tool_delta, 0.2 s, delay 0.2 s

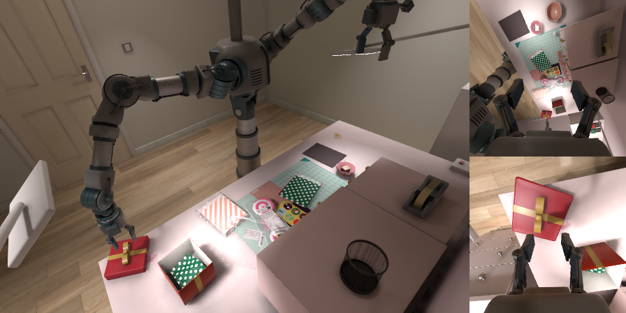R -448 690 477, -1 100 1, 87 1 49, 50. L 404 225 772, 0 100 0, 29 0 -96, 85. Base. Camera 817, -5 60 80, 100 9 0

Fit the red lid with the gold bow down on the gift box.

R523480506500500526496 L500500500 B500500500
